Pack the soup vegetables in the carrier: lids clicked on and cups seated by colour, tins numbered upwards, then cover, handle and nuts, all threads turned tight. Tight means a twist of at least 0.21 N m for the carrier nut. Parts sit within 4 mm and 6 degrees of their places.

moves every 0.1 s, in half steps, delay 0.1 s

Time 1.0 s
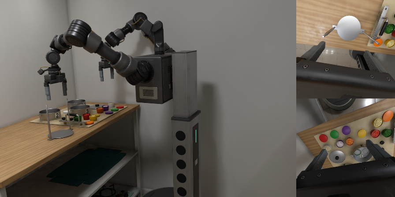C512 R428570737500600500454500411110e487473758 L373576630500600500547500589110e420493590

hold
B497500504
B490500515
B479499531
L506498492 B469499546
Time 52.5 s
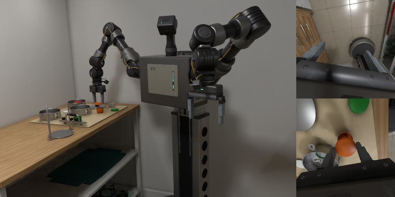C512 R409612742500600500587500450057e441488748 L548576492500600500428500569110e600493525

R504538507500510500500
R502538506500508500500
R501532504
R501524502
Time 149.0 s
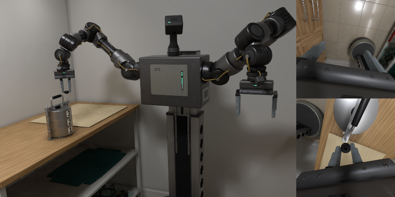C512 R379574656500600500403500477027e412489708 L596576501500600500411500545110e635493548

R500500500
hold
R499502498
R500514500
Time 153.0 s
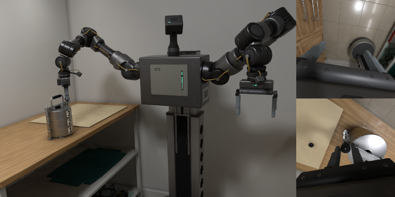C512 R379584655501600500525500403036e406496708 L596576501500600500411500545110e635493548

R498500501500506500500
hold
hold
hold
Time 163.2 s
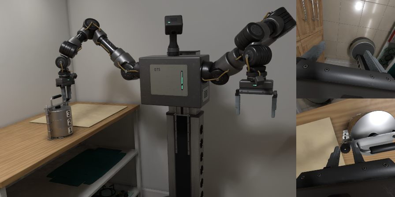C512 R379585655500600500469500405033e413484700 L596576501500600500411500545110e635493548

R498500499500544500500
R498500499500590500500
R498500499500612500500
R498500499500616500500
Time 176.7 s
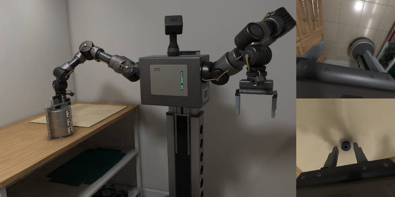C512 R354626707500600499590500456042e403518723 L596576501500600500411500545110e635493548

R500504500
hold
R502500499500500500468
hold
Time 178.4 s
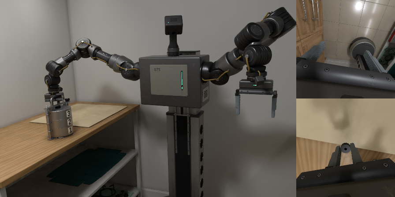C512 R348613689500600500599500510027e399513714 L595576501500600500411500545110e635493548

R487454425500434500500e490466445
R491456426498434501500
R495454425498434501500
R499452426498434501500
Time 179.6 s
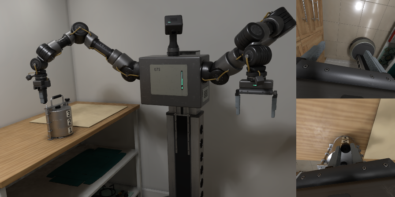C512 R350584643500600500504500600027e401490678 L595576501500600500411500545110e635493548

R527454429500434500500e514484465
R531458430500434500500e508492475
R534466433499436498500e502498477
R535480437499438498500e498502476
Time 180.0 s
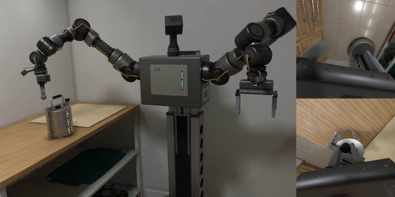C512 R356575628500600501457500590027e404486670 L596576501500600500411500545110e635493548

R532494442500444500500e494506477
R526502456500458500500e492510484
R517504471500474500500e490512492
R509502487499486498500
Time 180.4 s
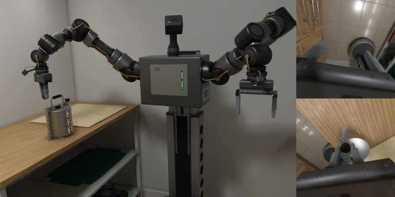C512 R362573617500600501428500569027e403487665 L596576501500600500411500545110e635493548

hold
hold
R500500500
hold
R499508498498498501500
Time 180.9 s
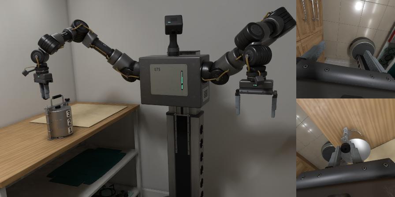C512 R362573616501600501425500567027e402488664 L596576501500600500411500545110e635493548

R500516500498494501500
R498524501500490500500
R498530501501490502500
R499530498
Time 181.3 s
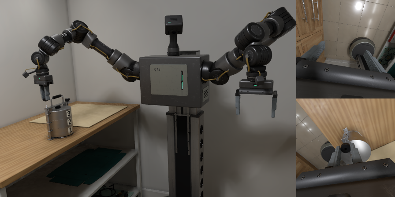C512 R362576616501600500423501564027e401489665 L596576501500600500411500545110e635493548

R502526499
R500522500
R501520502
R500514500
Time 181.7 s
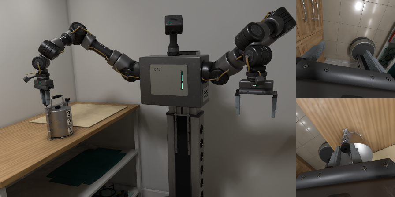C512 R362582616500600500421500562027e399492665 L596576501500600500411500545110e635493548

R500510500
hold
hold
R500502500499542498500
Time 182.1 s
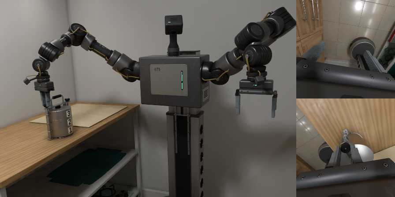C512 R362584616500600500421500562027e398493665 L596576501500600500411500545110e635493548

R500502500499584498500
R500502500500604500500
R500502500500604500500
R500502500500606500500
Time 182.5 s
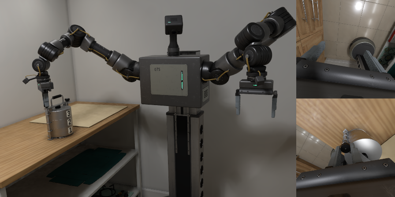C512 R362584616500600500457500591027e397495666 L596576501500600500411500545110e635493548

R500502500500606500500
R499502498500606500500
R499502498500606500500
R499502498498606501500
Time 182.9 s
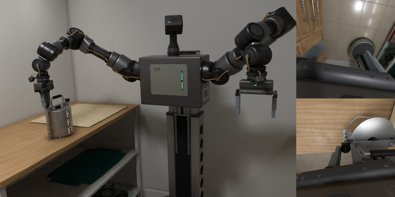C512 R362584616500600500531500595027e394498668 L596576501500600500411500545110e635493548

R499502498500606500500e495508505
R499502498500606500500
R499502498500604500500e502498501
R499502498500604500500
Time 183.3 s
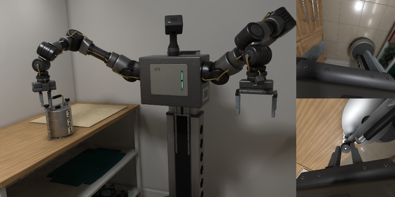C512 R362584616500600500588500547027e393501669 L596576501500600500411500545110e635493548

R499502498500604500500e502496501
R499502498500606500500
R499502498500606500500e499502502
R498502499500606500500e502500499
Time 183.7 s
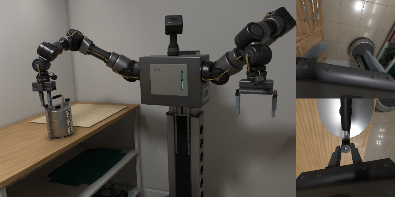C512 R362584616500600500597500474027e393500669 L596576501500600500411500545110e635493548

R498502499500604500500
R498502499500606500500
R498502499500598500510
R498502499500566500506
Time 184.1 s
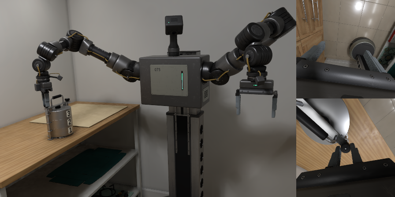C512 R362584616500600500553500415027e393502669 L596576501500600500411500545110e635493548

R498502499501528502500e502494499
R500502500
R502498501500500500500
hold
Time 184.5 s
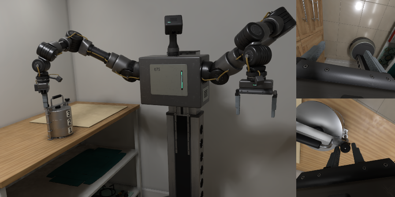C512 R362585616499600500526500403033e392501669 L595576501500600500411500545110e635493548

hold
hold
hold
hold
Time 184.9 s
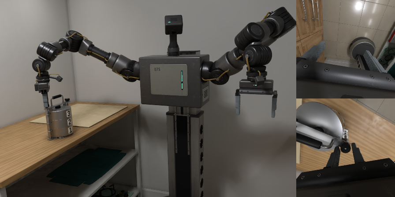C512 R362585616500600500526500403033e392502669 L596576501500600500411500545110e635493548

hold
R500500500
R500500500500494500500
R500500500500456500500
R500500500500412500500
R500500500500390500500
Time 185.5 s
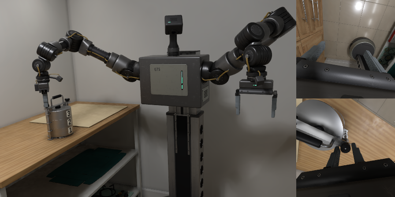C512 R362585616500600500537500407033e393501669 L596576501500600500411500545110e635493548

R502500499500386500500
R502500499500388500500
R500500500500388500500
R500498500500386500500
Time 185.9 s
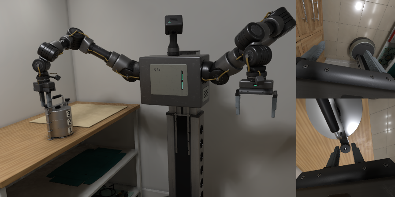C512 R362585616500600500593500462033e395497668 L596576501500600500411500545110e635493548

R500498500500384500500
R500500500500386500500
R500500500500386500500
R500500500500386500500
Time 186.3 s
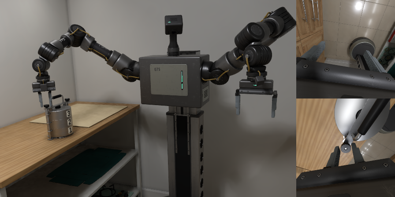C512 R362585616500600500591500541033e398493665 L596576501500600500411500545110e635493548

R500500500500386500500e509490496
R500498500498386501500e502500501
R500500500498388501500e501500502
R501500502500388500500e498502501
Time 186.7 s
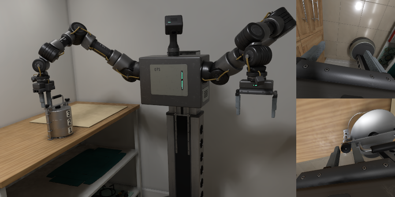C512 R362585615500600500531500595033e399491664 L596576501500600500411500545110e635493548

R501500502500384500500
R500500500500386500500e501500498
R500498500500384500500e501498498
R500500500500386500500e498502501
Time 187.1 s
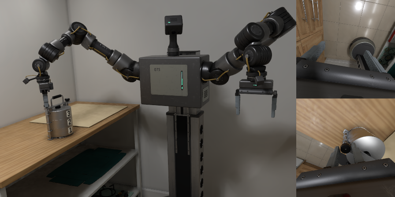C512 R362585616501600500452500588033e400491663 L596576501500600500411500545110e635493548

R498500501500386500500e498502501
R500500500500386500500e500500500
R500500500500388500500e501500502
R500500500500388500500e500500500
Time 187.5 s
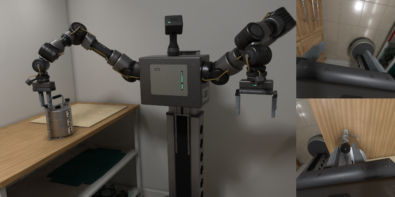C512 R362585616500600501403500524033e400491663 L596576501500600500411500545110e635493548

R500500500500386500500e499500502
R500500500500386500500e499502502
R500500500500386500500e501500502
R500500500500386500500
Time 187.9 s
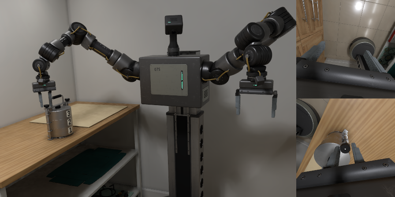C512 R362585616500600501416500446033e399491663 L596576501500600500411500545110e635493548

R500498500500392500477
R501498502500432500500
R500498500500484500500
R500500500500544500500
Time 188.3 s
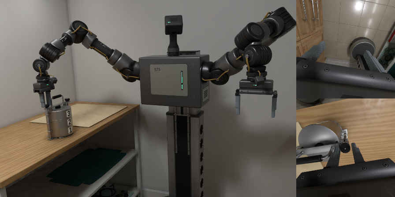C512 R362584616499600500470500405032e401489662 L596576501500600500411500545110e635493548

R500502500500590500500
R500502500500612500500
R500502500500618500500
R500502500500616500500e479526514
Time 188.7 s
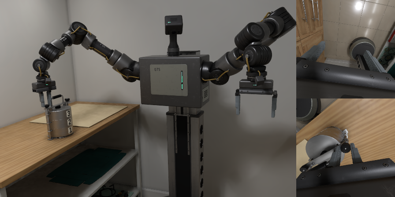C512 R362584616499600501427500432027e400491664 L596576501500600500411500545110e635493548

R499502498500616500500
R499502498500616500500
R499502498500614500500
R499502498500616500500
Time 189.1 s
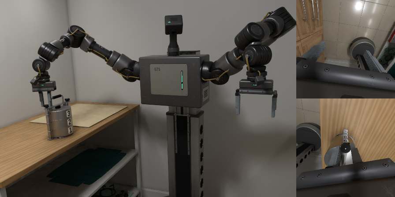C512 R362584616500600501400500508027e396496666 L596576501500600500411500545110e635493548

R499502498498616501500
R499502498498616501500
R499502498500614500500
R498502499500614500500e495510503
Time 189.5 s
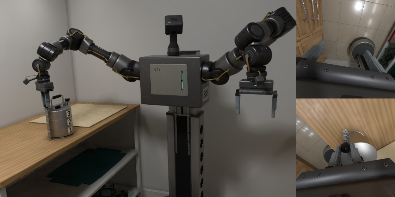C512 R362584616500600500439500579027e394499668 L596576501500600500411500545110e635493548

R498502499498614501500e501500504
R498502499500616500500
R498502499500616500500e497506505
R498502499498616501500e499500504
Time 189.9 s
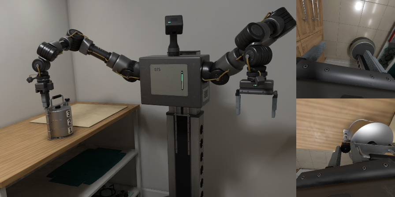C512 R362585616501600500517500599027e393500668 L596576501500600500411500545110e635493548

R498502499500616500500
R498502499500616500500e502498501
R498502501498614501500
R498502501500614500500e502496501
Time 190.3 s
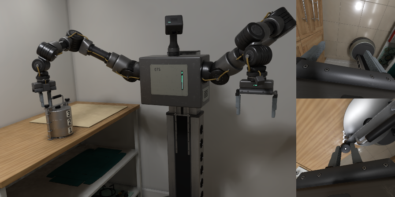C512 R362585616501600500584500554027e393501668 L596576501500600500411500545110e635493548

R498502501500616500500
R498502501501614502500e502496499
R498502501500616500500
R500502500500616500500e501498498
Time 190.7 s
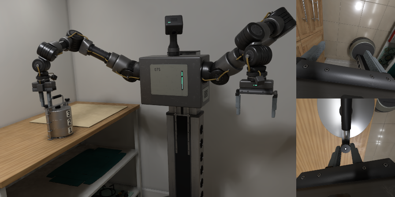C512 R362585616500600499597500474027e393501669 L596576501500600500411500545110e635493548

R500502500500616500500
R500502500500616500500
R500502500500610500510
R500502500500572500506
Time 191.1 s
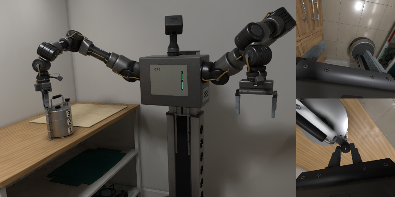C512 R362585616500600500546500411027e392502669 L596576501500600500411500545110e635493548

R500500500502530499500
hold
R499500498500500500500
R500500500
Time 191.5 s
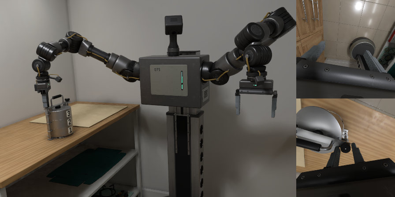C512 R362585616500600500515500401033e392503669 L596576501500600500411500545110e635493548

hold
hold
hold
R500500500500454500500
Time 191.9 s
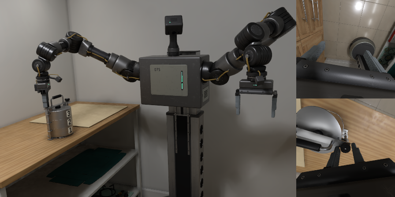C512 R362585616500600500515500401033e392503669 L596576501500600500411500545110e635493548

R500500500500408500500
R502500499500386500500
R502498499500386500500
R500498500500384500500
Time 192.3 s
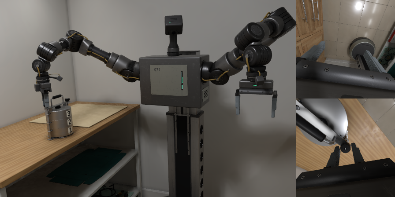C512 R362585616500600500562500422033e393501668 L596576501500600500411500545110e635493548

R500500500500382500500
R500500500500384500500e514476492
R500500500498384501500
R500500500498384501500
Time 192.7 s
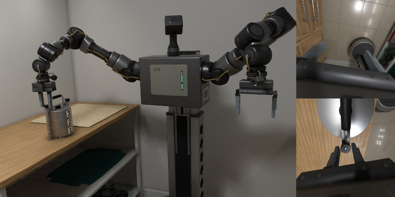C512 R362585616500600500600500494033e396496667 L596576501500600500411500545110e635493548

R501500502500386500500
R500498500500384500500
R500498500500384500500
R500500500500384500500e508492492
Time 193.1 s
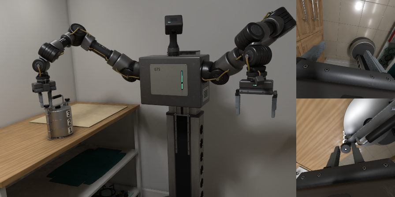C512 R362585616501600499572500570033e399492665 L596576501500600500411500545110e635493548

R500500500500384500500e500502500
R501500502500386500500e498502501
R498500501500384500500e500500500
R500500500498384501500e500500500
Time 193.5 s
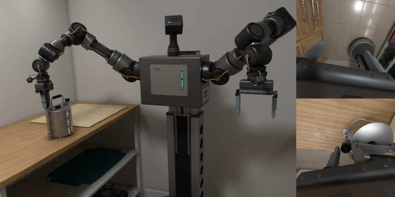C512 R362585616501600500497500600033e399491663 L596576501500600500411500545110e635493548

R500500500500386500500e500500500
R500498500500386500500e498502501
R500500500500386500500e500500500
R500500500500384500500e501500502
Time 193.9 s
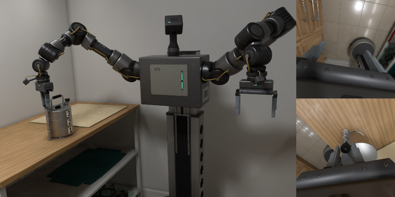C512 R362585616501600501424500565033e399491663 L596576501500600500411500545110e635493548

R500500500500384500500e501500502
R500500500500384500500e502498499
R500500500500384500500e502498499
R500500500500386500500e502496499
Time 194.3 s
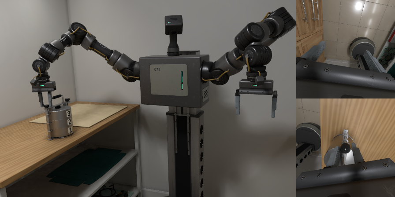C512 R362585616500600501401500487033e399491663 L596576501500600500411500545110e635493548

R500500500500384500500e499500502
R500500500500384500500
R501500502499394498477
R501498502500434500500e507492494
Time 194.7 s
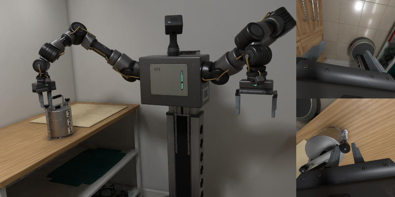C512 R362585616499600500443500418033e400491663 L596576501500600500411500545110e635493548

R500498500500484500500
R500498500500544500500
R500498500500588500500
R500498500500610500500
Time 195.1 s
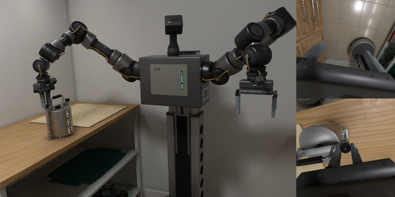C512 R362585616500600500457500410026e400490663 L596576501500600500411500545110e635493548

R499498498500614500500
R499498498500616500500
R499498498500616500500e482524511
R499498498500616500500
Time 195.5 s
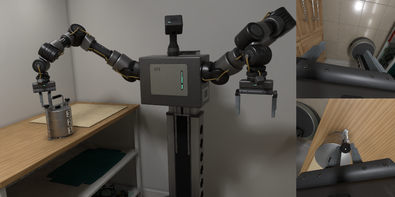C512 R362585616500600500405500468026e397494665 L596576501500600500411500545110e635493548

R499498498500616500500
R499498498500618500500
R499498498500618500500
R499498498500616500500
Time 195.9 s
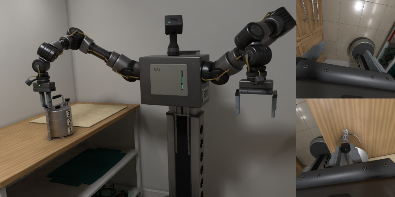C512 R362585616501600500413500549026e394498667 L596576501500600500411500545110e635493548

R499498498500616500500e496508501
R498498499500614500500
R498498499500614500500e501500498
R498498499500616500500
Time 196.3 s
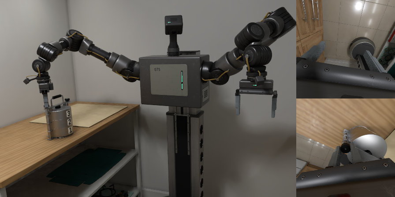C512 R362585616501600500478500597026e393501669 L596576501500600500411500545110e635493548

R500498500500616500500e503494497
R500498500500616500500
R500498500502616499500e501498498
R500498500500616500500e499498498
